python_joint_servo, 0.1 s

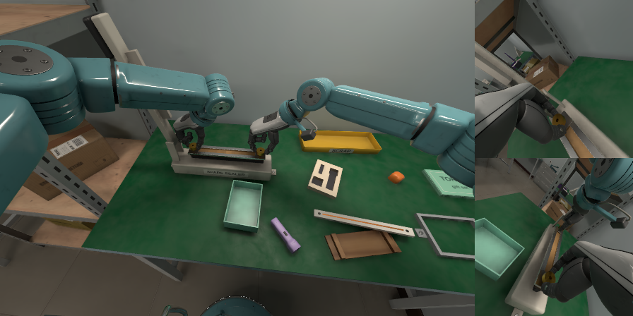R joints 92 28 -89 81 101 -53 -29, 550 -50 109, 0 -1 -100, 24 97 -1, 10, tips 16 29 124, 15 64 125, 7 43 65. L joints 107 14 -114 79 79 -99 141, 561 167 110, 0 0 -100, -22 -98 0, 10, tips 15 -29 124, 15 -64 125, 7 -43 65. Torso joints 280. Base. Camera 157 4 512, 66 3 -75, 5 -100 0
right.servo_j([1.598, 0.494, -1.557, 1.421, 1.763, -0.932, -0.506])
right.gripper.move(0.010)
right.move_thumb(0.016, 0.029, 0.124)
right.move_index(0.015, 0.064, 0.125)
right.move_middle(0.007, 0.043, 0.065)
left.servo_j([1.869, 0.239, -1.987, 1.376, 1.381, -1.732, 2.453])
left.gripper.move(0.010)
left.move_thumb(0.015, -0.029, 0.124)
left.move_index(0.015, -0.064, 0.125)
left.move_middle(0.007, -0.043, 0.065)
torso.move(0.280)
base.move(0.000, 0.000, 0.000)

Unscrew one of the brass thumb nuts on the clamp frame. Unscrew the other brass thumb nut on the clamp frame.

right.servo_j([1.540, 0.360, -1.426, 1.135, 1.938, -1.235, -1.083])
right.gripper.move(0.000)
right.move_thumb(0.018, 0.045, 0.119)
right.move_index(0.018, 0.046, 0.118)
right.move_middle(0.007, 0.045, 0.063)
left.servo_j([1.800, 0.139, -1.932, 1.091, 1.509, -1.877, 2.646])
left.gripper.move(0.000)
left.move_thumb(0.018, -0.048, 0.118)
left.move_index(0.018, -0.047, 0.119)
left.move_middle(0.006, -0.043, 0.064)
